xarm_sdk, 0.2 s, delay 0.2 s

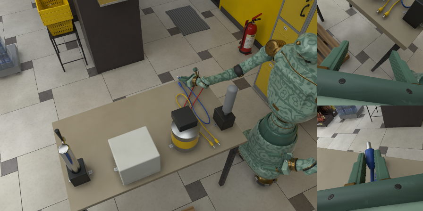R 588 -512 81, 46 -80 -38, -88 -46 -11, 17. L 471 319 171, 48 -67 -57, -81 -58 0, 78. Base. Camera 1248 733 1564, -22 -58 -79, -92 39 -3
right.set_servo_cartesian([587.7, -512.2, 81.2, -164.3, -66.7, -77.2])
right.set_gripper_position(128)
left.set_servo_cartesian([471.0, 318.6, 171.1, -179.6, -55.2, -54.6])
left.set_gripper_position(601)
base.move(0.0, 0.0, 0.0)

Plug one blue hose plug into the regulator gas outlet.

right.set_servo_cartesian([594.1, -506.2, 91.4, -149.1, -74.5, -76.2])
right.set_gripper_position(4)
left.set_servo_cartesian([470.8, 318.3, 171.2, -179.6, -55.2, -54.7])
